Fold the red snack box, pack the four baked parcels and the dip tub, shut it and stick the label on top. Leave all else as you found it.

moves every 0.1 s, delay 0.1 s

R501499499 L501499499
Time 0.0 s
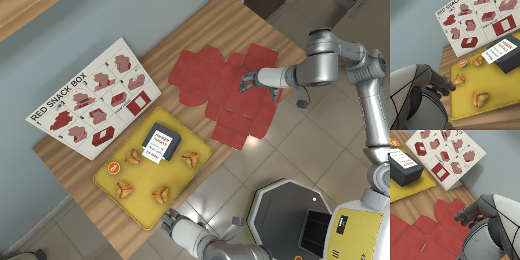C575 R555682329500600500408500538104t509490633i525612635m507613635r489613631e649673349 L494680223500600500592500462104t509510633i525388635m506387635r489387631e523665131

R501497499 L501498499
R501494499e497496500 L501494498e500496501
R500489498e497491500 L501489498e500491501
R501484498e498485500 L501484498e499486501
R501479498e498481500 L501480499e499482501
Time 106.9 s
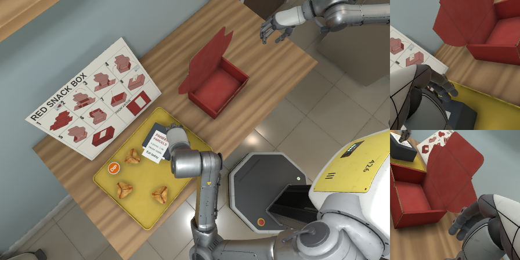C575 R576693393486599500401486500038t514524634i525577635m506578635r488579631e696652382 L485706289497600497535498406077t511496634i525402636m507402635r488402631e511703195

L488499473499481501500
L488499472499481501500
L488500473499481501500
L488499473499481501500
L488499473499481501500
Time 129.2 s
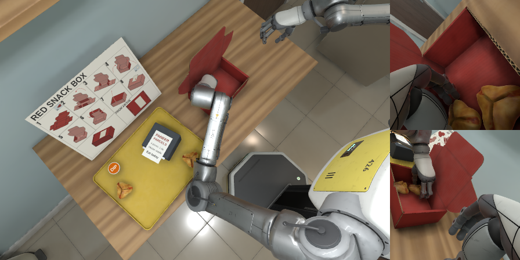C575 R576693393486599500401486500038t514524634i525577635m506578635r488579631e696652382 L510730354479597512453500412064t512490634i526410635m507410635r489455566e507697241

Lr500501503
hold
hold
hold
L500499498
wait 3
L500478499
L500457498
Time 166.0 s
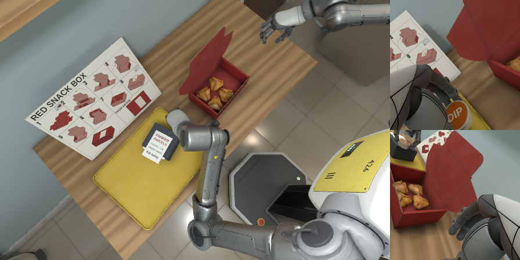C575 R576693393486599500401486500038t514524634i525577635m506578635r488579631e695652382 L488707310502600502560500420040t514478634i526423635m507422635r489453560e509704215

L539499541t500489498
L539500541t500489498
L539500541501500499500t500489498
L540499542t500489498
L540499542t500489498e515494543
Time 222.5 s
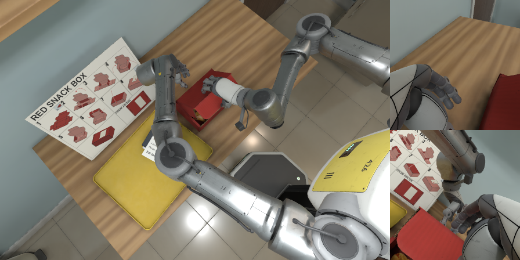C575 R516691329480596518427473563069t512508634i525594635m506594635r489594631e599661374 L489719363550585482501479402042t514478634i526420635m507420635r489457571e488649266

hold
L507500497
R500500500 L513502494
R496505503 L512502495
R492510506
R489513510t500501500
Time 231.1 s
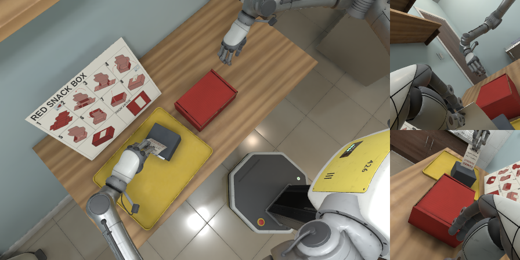C575 R538702379507599492427500432037t514524634i525578636m506577635r489578631e638642394 L459690282526578556466562429000t518456634i526444636m507442635r489454560e488656171

L534490531505482501500t499491497e507490483
L534494532506481501500t499492497e503486488
L533497530506481501500t499492497
L531497529505483501500t499492497
L531496528505484501500t499491497
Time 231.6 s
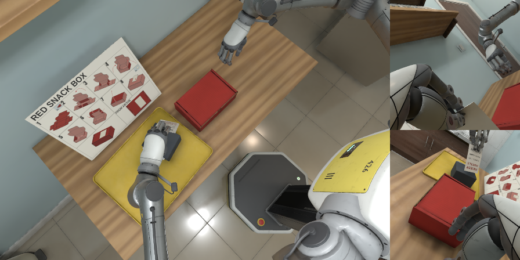C575 R539702379507599492427500432037t514524634i525578636m506577635r489578631e638642394 L474686298506574567488567427000t518456634i526444636m507442635r489454560e490648165

L529496526505484501500t498491497i498505498e477454532
L527498524505484501500t498491497e481476536
L529502527504483501500t498492497e482501540
L532503530504482501500t498492497
L534506532504481501500t498492497
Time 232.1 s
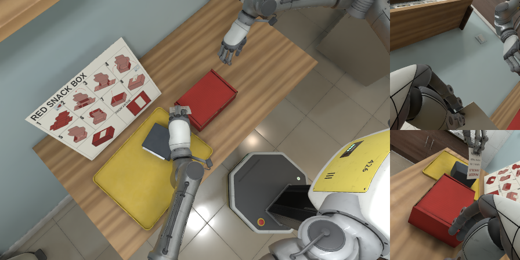C575 R539702379507599492427500432037t514524634i525578636m506577635r489578631e638642394 L488685313485568572508574433000t518456634i525444636m507443635r489454560e480632179

L535506533504481501500t498492497
L535507533504481501500t498492497
L535508533504481502500t497492497
L535509534505480502500t497492497e520573567
L535508535505480501500t497492497e532574568
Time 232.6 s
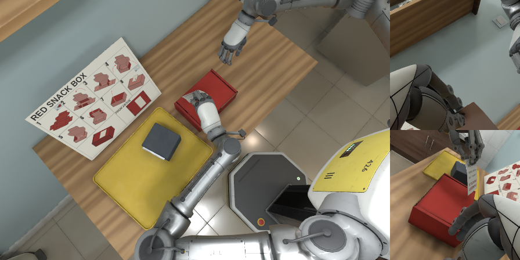C575 R539702379507599492427500432037t514524634i525578636m506577635r489578631e638642394 L503689330460562567528578444000t518456634i525444636m507443634r489454560e477656208

L534508535505480501500t497491497i499505498e540566568
R502500498 L531507531505482501500t497491497m500503499e541550562
L520504519503489501500t497492497e528529539
L508500506502496501500t497492497e511510515
Lt496492497
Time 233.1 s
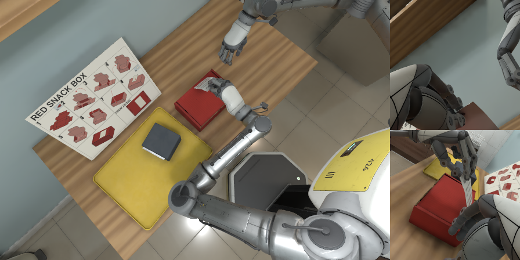C575 R539703379507599492427500432037t514524634i525578636m506577635r489578631e638642394 L517693343442558558541582459000t518456634i526444636m507443635r489454560e494684238

Lt496492497
Lt496492497
Lt496492497
R501499499 Lt496492497
Lt496492497
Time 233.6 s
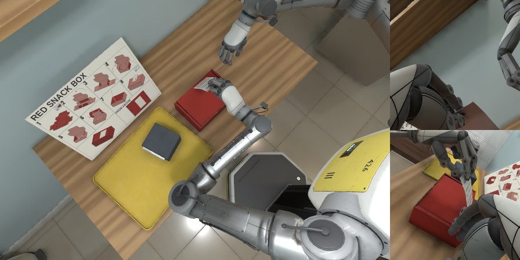C575 R539703379507599492427500432037t514524634i525578636m506577635r489578631e638642394 L516692343442557558540582459000t518456634i526444636m507443635r489454560e494685238

R500498498 Lt496492497
Lt496492497
Lt495492497
Lt495492497
L501504499500498500500t495492497
L502510499500495500500t495492497i499504499
R492501490 L504514497500495500500t495492497
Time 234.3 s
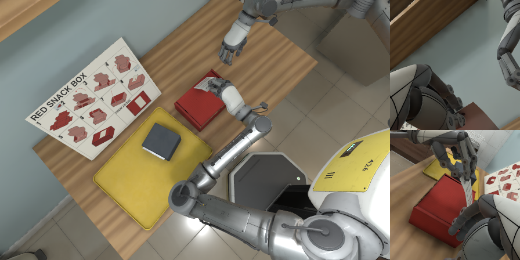C575 R539702379507599492427500432037t514524634i525578636m506577635r489578631e638642394 L516693343442557558541582460000t517456634i526444636m507443635r489454560e494685239

R477504476 L505515495t495492497
R466506466 L506515493t495491497i499505498
R462506463e461506489 L505514492t496491497
R463506463e462504488 L506514491t496491497
R465507464 L507514492t496491497m499503498
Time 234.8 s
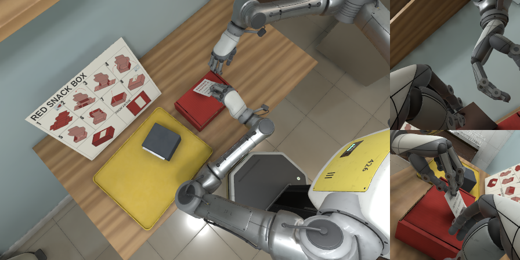C575 R527705368507599492427500432037t514524634i525578636m506577635r489578631e626645391 L519701341439557555543582462000t517456634i526444636m507443635r489454560e499691238

R469508468 L508515493t495491497
R474509473 L507514494t495491497
R480510480 L506515494t495491497
R485510484 L505515495t495491497m500504498
R491511489 L504512496t495491497
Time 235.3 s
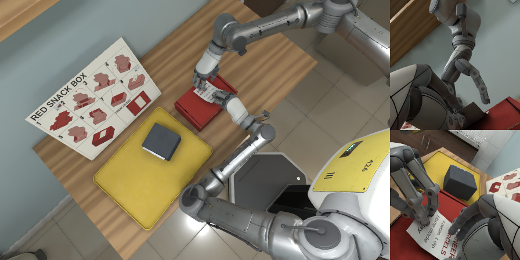C575 R511710353507599492427500432037t514524634i525578636m506577635r489578631e611648384 L522709338439557555542582462000t518456634i526444636m506443634r489454560e502695235

R497512494 Lt495491497
R503504497 Lt495491497
R507494495m500501502 Lt495491496
R511491491m500501501 Lt495491496
R514494487e509494506 Lt495491497
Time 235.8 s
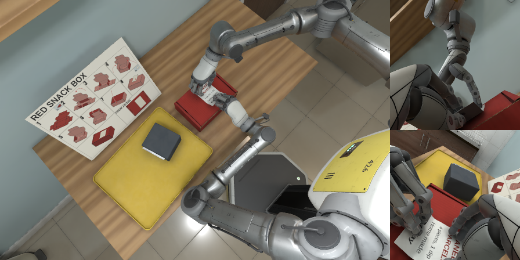C575 R510713349507599492427500432037t514524634i525578636m506577635r489578631e609650383 L522712337439557555542582462000t518456634i526444636m506443634r489454560e503697234

R513502487e507500503 Lt496491497
R508507492 Lt496491497
R504512496 Lt495491497
R502513498 Lt495491497
R503513498 Lt496491497m500503499
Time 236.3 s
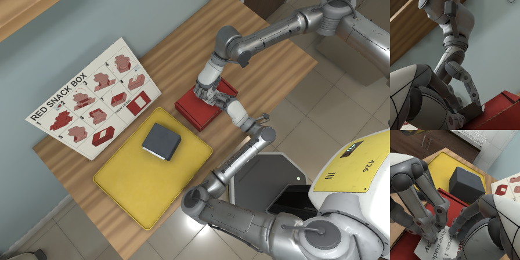C575 R514713345506600492427499432038t514524634i525578636m506577634r489578631e612650385 L522712337439557555542582462000t517456634i526444636m506443634r489454560e503696234

R503513499 Lt496491497
Rt500501500 Lt496490497
Rm500502502 Lt496490496
Lt496491496
Rt500502500 L500498500t498496498i500502499m500501499
Rm500503503 L500497500t500501500i500499500m500499500
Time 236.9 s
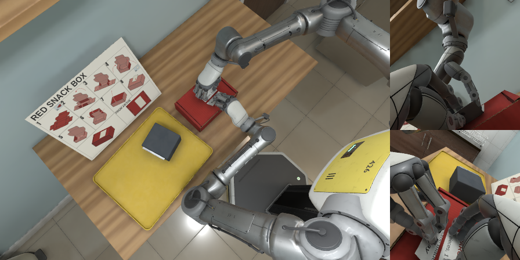C575 R514714345506600493427500432038t514523634i525578636m506576634r489578631e612651384 L522712337439557555542582462000t517457634i526444636m507443635r489454560e503696234

L500496501500501500500
Rt500503500 L499496501
Rm500504504 L499497501500502500500i500499500m500499500
L499497502
L499497502500501500500t500502500i500496500m500496500
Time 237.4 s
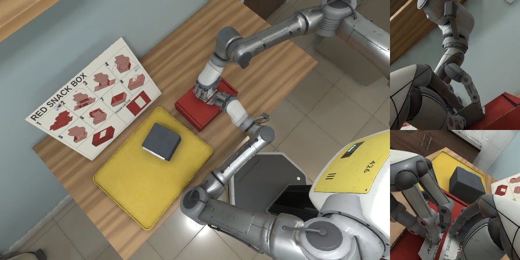C575 R514713345505600493427499432038t514522634i525578636m506576634r489578631e612651385 L522711338440557556542582461001t517459634i526443636m507442635r489454560e502695234

Rt501504500m501505504 L500497502500501500500t499504500i500493500m500496501r500501504
Rm501506504 L500497502500502500500i500495500m500496500
Rt501505500 L499497502t500503499i500496500m500498500r500502505
Rm501507504 L499497502500501500500t500503499i500497500m500497500r500501505
L499497502500501500500t499506499i500495500m500494501r500501505e495495503
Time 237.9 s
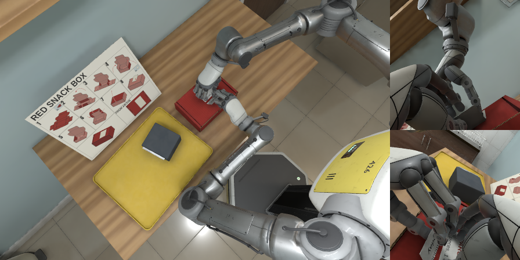C575 R514713345505600493427499432038t514523634i525578636m507576635r489578631e613651385 L522709339442557558541582460013t516465634i526436636m507437635r489456565e501694234

Rt501505500 L501498500t499509499i500492500m500491500r500501504
Rm500507504 L503499497t498510499i500491500m500490500r500501503
L505500494t499508499m500494500r500500502
R503513499500500498500m500507504 L506499492
Rt501504499 L508498491
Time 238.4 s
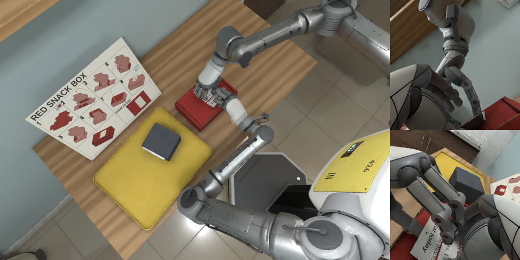C575 R514713345505600493427499432037t514524634i525578636m507577635r489578631e613651385 L522709338442557558540582460035t514477633i526425635m507426635r489457571e500693234

R502513499 L509498490t500502500
L510497491t500501500
Rt500500501m499508505 L510494491t500499500
Rt500499501m498510505 L511490490
Rt500498501m498510505 L513486488t501497500
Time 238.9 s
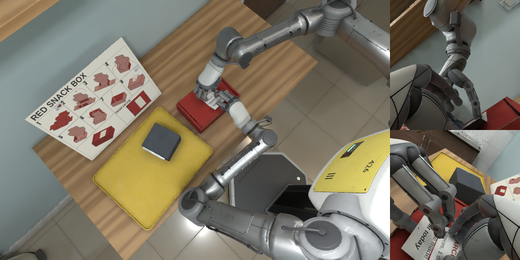C575 R514713344505600492427498432032t515528634i525578636m508576635r489578631e613651385 L525708335441556558540583460038t514479634i526425635m507426635r489456571e501695233

Rt499496501 L520480482t501495499e507509492
Rt499495500m497511505 L528473474t501493499e516519485
Rt499494500 L521480478t501496500e517519485
Rt499494500m498512505 L509491490e510510492
Rt499495501 L500499499e503503497
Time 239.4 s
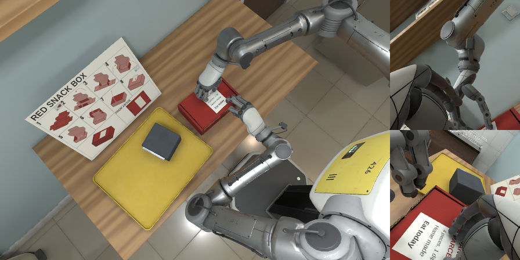C575 R514713344504600492427498432035t514525634i525578636m506576635r489578631e613651385 L535698325442557558540582459032t515474634i526425636m507426635r489456571e506700228

hold
Rm499513505
Rt499495501
Rm499513505
Rm499514505 L498501501
hold
Rt499494501
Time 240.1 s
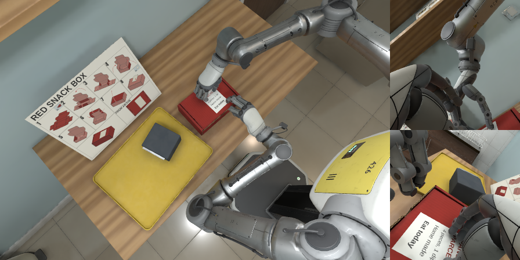C575 R514713344505600492427498432035t514525634i525578636m506576635r489578631e613651385 L535699326442557558540582460032t515473634i526425635m507426635r489456571e507701227

Rm499515505
hold
R501512503t499493501m499516505 L495499499500501500500
R501503503t499493500 L478494492498503498500
R501495502t499493500 L464490486497505497500
R501493499t500499500 L467490486498504498500
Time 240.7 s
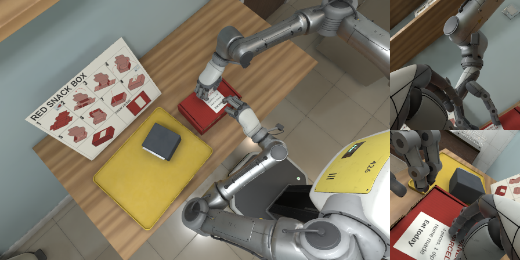C575 R515713345505600493427499432043t514520634i525578636m506581637r489578631e613651385 L529697324444559559540581457032t515473634i526425635m507425635r489456571e503698225

R503494494t501504500m500508502 L478493489499503499500
R506494494m501500500 L487494492499502499500
R506494496500501500500m501489497 L493494496498503499500e515516470
R505495497t500502500m501487496 L489495496e549547450
R505495496m500490496 L484496491t500501500e554546450
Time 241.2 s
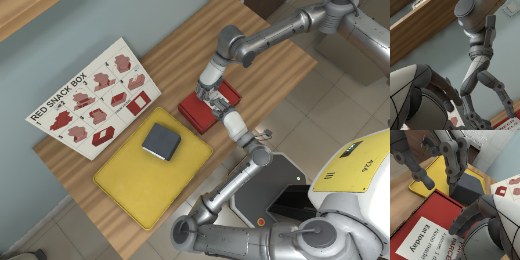C575 R516710343507600493426500433042t514523634i525578636m506585638r489578631e614649386 L519695320450563560540578452032t515473634i526425636m507425635r489456571e496691212

R508495491500501500500 L474494487499502500500e527516459
R514498484500502500500 L464491485498504499500e489481464
R518501481500502500500 L458489484498505498500e467458466
R517501482500502500500 L464489486498506498500e448432477
R515501484500502500500 L471490488498506498500e432397494
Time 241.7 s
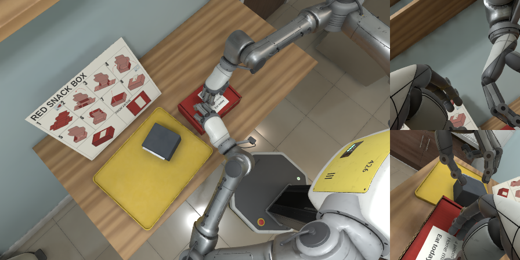C575 R522709337506600493424500435038t514524634i525578636m506578635r489578631e618649387 L503691314455566560539575447032t515474634i526425636m507425635r489456571e502693190

R512502488 L470490488497504498500e432372508
R508506494499501500500 L466490486497503498500e453374511
R505508498 L466490486497503497500e476397505
R503510498 L473491487497502497500e491430499
R502511498e498504498 L486494492e498466499
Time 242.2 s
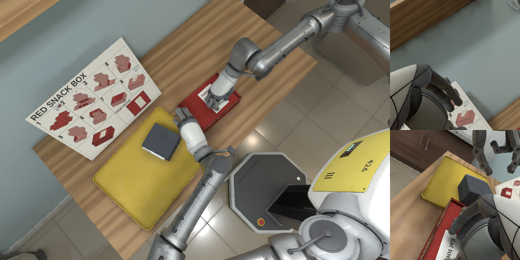C575 R526712333506599492423500436038t514524634i525578636m506578635r489578631e621651388 L487686308462569561537572442032t515474634i526425636m507425635r489456571e477638190

R502511498
hold
Rm500501501
hold
Rm500501502
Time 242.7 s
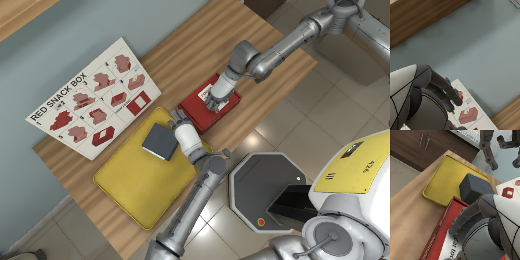C575 R525714332506600492423499436037t514524634i525578636m506577634r489578631e621652388 L484685306463570560538571441032t515474634i526425636m507425635r489456571e476630189

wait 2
R503505501500500499500 L503499500
Rm501502502
Rt500501499
Rm500503502
hold
R503504500m500503503
R506490503500501499500t500499501
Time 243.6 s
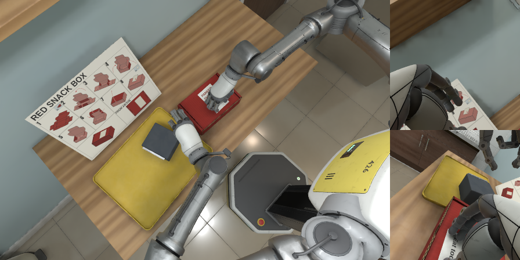C575 R525714332505600492423499436037t514525634i525578636m507577634r489578631e621652388 L485685306463570560538571440032t515474634i526425636m507425635r489456571e476630190

R512471506500502499500m500503503
R523463513501505501500m500501500 L502498500
R535468520502508503500m500498498
R542475524501510504500 L503498500
R544477526501510504500
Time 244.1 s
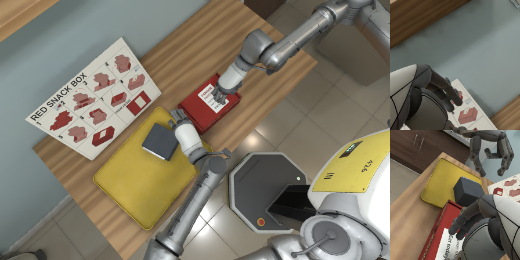C575 R533702337503600493419498442039t514524634i525578636m507579636r489578631e632645392 L485685306463571560538571440032t515474634i526425636m507425635r489456571e476630190

R543479526501510504500
R543479526501510503500
R543479525501510503500
R542479524501510504500
R529486517501507502500
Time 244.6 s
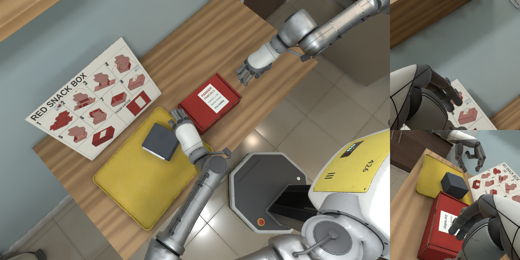C575 R555691350494600496410493457038t514524634i525578636m507578635r489578631e663637395 L485685306463571560538571440032t515474634i526425636m507425635r489456571e476630190

R513494507
hold
hold
hold
R502498499
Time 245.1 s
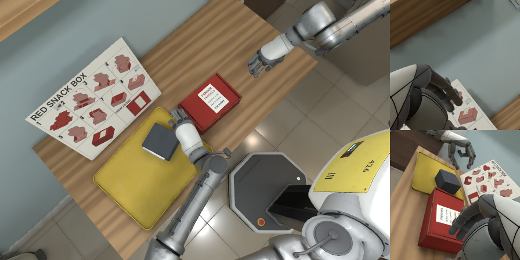C575 R562688355492600497407492463038t514524634i525578636m507578635r489578631e673633394 L485685307463571560538571440032t515474634i526425636m507425635r489456571e476630190

hold
hold
hold
hold
hold
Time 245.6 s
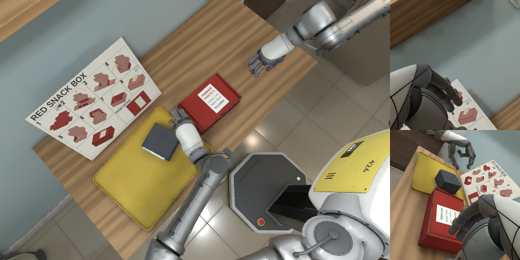C575 R562687355492600497407492463038t514524634i525578636m507578635r489578631e673633394 L485685306463571560538571440032t515474634i526425636m507425635r489456571e476630190

hold
hold
hold
hold
hold
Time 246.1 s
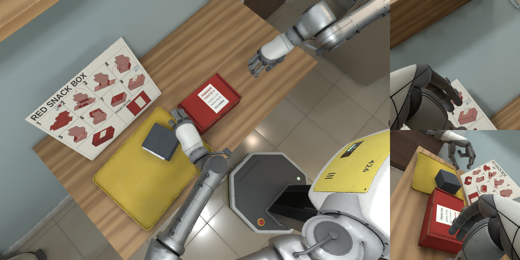C575 R562687355492600497408492463038t514524634i525578636m507578635r489578631e673633394 L485685306463571560538571440032t515474634i526425636m507425635r489456571e476630190

hold
hold
hold
hold
hold
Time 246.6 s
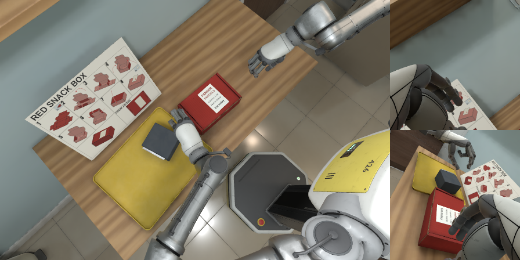C575 R562687355492600497408492463038t514524634i525578636m507578635r489578631e673633394 L485685307463571560538571440032t515474634i526425636m507425635r489456571e476630190

done
